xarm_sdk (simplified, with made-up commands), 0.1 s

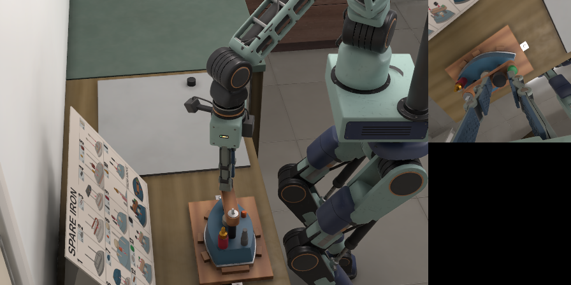R 377 357 948, 0 0 -100, -19 -98 0, 33. Base. Camera 419 1418 1988, -1 -75 -66, -100 1 1
arm.set_servo_cartesian([377.0, 357.2, 947.6, -179.9, 0.3, -11.2])
arm.set_gripper_position(201)
base.move(0.0, 0.0, 0.0)

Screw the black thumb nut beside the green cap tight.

arm.set_servo_cartesian([377.0, 357.2, 947.6, -179.4, 0.2, 15.3])
base.move(-0.1, 0.0, 0.0)
